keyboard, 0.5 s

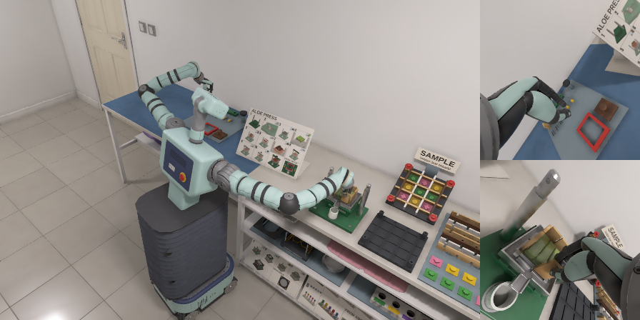R 545 1095 1181, 11 99 -3, 64 -5 77, 3, tips 12 31 104, 20 47 105, 5 47 105. L -167 926 1864, 0 100 0, -81 0 -59, 1, tips 13 -29 104, 13 -49 105, 6 -37 62. Base. Camera 1240, 2 61 79, 100 -3 0

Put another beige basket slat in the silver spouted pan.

R> a1 f12 x3 L> x1
